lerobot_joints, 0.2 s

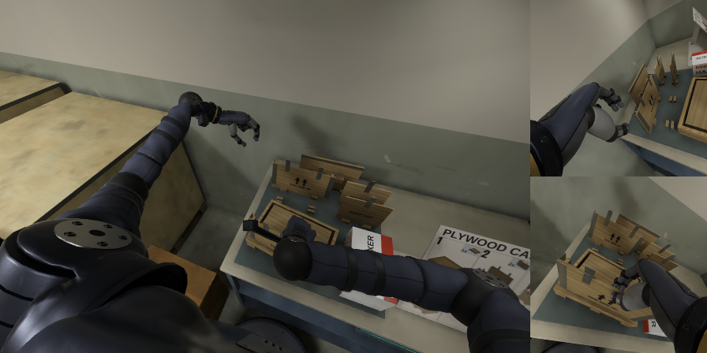R joints 59 5 -96 117 18 -100 109, 365 106 187, 4 18 -98, 100 -1 3, 2, tips 16 39 124, 23 56 125, 6 56 124, -10 43 56, -22 41 51. L joints 33 49 -9 76 95 -73 -43, 593 372 288, 13 -35 -93, -72 61 -33, 32, tips 15 -23 124, 23 -71 125, 7 -70 125, -10 -41 66, -21 -39 60. Torso joints 794. Base. Camera 118 38 734, 58 33 -74, 49 -87 0
{"right_j1.pos": 58.8, "right_j2.pos": 5.3, "right_j3.pos": -96.4, "right_j4.pos": 116.7, "right_j5.pos": 17.9, "right_j6.pos": -100.4, "right_j7.pos": 109.1, "right_grip.pos": 2, "right_thumb_x.pos": 16.3, "right_thumb_y.pos": 39.5, "right_thumb_z.pos": 123.8, "right_index_x.pos": 23.0, "right_index_y.pos": 56.2, "right_index_z.pos": 125.4, "right_middle_x.pos": 6.4, "right_middle_y.pos": 56.2, "right_middle_z.pos": 124.3, "right_ring_x.pos": -10.2, "right_ring_y.pos": 42.8, "right_ring_z.pos": 55.9, "right_little_x.pos": -21.7, "right_little_y.pos": 41.4, "right_little_z.pos": 50.8, "left_j1.pos": 32.9, "left_j2.pos": 49.3, "left_j3.pos": -8.8, "left_j4.pos": 76.0, "left_j5.pos": 94.8, "left_j6.pos": -72.6, "left_j7.pos": -43.4, "left_grip.pos": 33, "left_thumb_x.pos": 15.2, "left_thumb_y.pos": -23.3, "left_thumb_z.pos": 124.1, "left_index_x.pos": 23.3, "left_index_y.pos": -70.5, "left_index_z.pos": 125.2, "left_middle_x.pos": 6.8, "left_middle_y.pos": -70.2, "left_middle_z.pos": 125.1, "left_ring_x.pos": -9.6, "left_ring_y.pos": -40.5, "left_ring_z.pos": 66.4, "left_little_x.pos": -21.3, "left_little_y.pos": -39.2, "left_little_z.pos": 59.6, "t1.pos": 794.0, "forward.pos": 0.0, "left.pos": 0.0, "turn_left.pos": 0.0}

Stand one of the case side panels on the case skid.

{"right_j1.pos": 58.7, "right_j2.pos": 5.3, "right_j3.pos": -96.5, "right_j4.pos": 116.5, "right_j5.pos": 17.8, "right_j6.pos": -100.3, "right_j7.pos": 109.1, "right_grip.pos": 0, "right_thumb_x.pos": 16.8, "right_thumb_y.pos": 40.5, "right_thumb_z.pos": 123.3, "right_index_x.pos": 23.1, "right_index_y.pos": 56.1, "right_index_z.pos": 124.8, "right_middle_x.pos": 6.4, "right_middle_y.pos": 56.3, "right_middle_z.pos": 123.8, "right_ring_x.pos": -10.6, "right_ring_y.pos": 42.3, "right_ring_z.pos": 56.4, "right_little_x.pos": -21.1, "right_little_y.pos": 40.9, "right_little_z.pos": 51.2, "left_j1.pos": 33.0, "left_j2.pos": 49.3, "left_j3.pos": -8.9, "left_j4.pos": 75.9, "left_j5.pos": 94.8, "left_j6.pos": -72.6, "left_j7.pos": -43.5, "left_grip.pos": 33, "left_thumb_x.pos": 15.9, "left_thumb_y.pos": -23.0, "left_thumb_z.pos": 124.5, "left_index_x.pos": 23.3, "left_index_y.pos": -70.7, "left_index_z.pos": 125.3, "left_middle_x.pos": 6.8, "left_middle_y.pos": -70.4, "left_middle_z.pos": 125.2, "left_ring_x.pos": -9.7, "left_ring_y.pos": -40.6, "left_ring_z.pos": 66.6, "left_little_x.pos": -21.9, "left_little_y.pos": -39.2, "left_little_z.pos": 59.6, "t1.pos": 793.7, "forward.pos": 0.0, "left.pos": 0.0, "turn_left.pos": 0.0}
